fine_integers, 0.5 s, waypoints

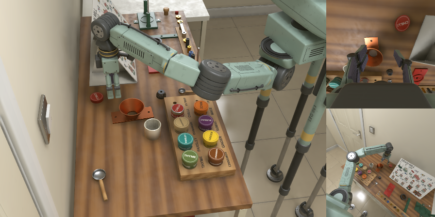R 769 -178 968, -1 0 -100, -23 -97 0, 70. Base. Camera 999 794 1817, -29 -66 -70, -92 39 1
76874,-17833,96818,31187,-3567,-157,6971,0,0,0

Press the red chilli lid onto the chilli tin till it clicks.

81539,-26296,92453,31153,-3599,-20,6971,-20,-25,0
